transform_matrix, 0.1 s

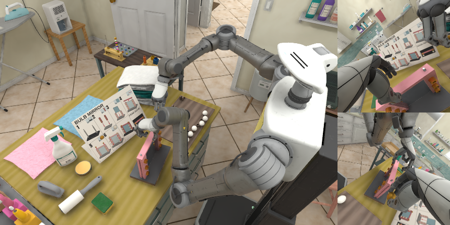R 615 -41 270, 0 0 -100, -8 100 0, 16, tips 16 33 134, 26 65 135, 7 66 136, -11 47 60. L 583 145 254, 3 3 -100, -99 -15 -3, 51, tips 13 -17 134, 26 -84 135, 7 -85 135, -11 -43 71. Base. Camera 157 669 1120, 35 -60 -72, -87 -50 -1
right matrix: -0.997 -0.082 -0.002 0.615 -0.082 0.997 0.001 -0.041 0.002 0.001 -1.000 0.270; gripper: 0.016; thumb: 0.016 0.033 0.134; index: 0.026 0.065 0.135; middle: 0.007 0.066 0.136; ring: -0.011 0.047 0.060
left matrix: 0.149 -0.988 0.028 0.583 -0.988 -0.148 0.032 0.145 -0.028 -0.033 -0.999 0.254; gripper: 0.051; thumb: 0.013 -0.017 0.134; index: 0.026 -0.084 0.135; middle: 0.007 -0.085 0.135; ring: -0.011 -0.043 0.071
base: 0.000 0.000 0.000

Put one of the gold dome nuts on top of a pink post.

right gripper: 0.002; thumb: 0.014 0.051 0.129; index: 0.024 0.056 0.133; middle: 0.006 0.057 0.132; ring: -0.011 0.046 0.061
left matrix: 0.072 -0.994 0.088 0.580 -0.997 -0.071 0.012 0.163 -0.006 -0.089 -0.996 0.278
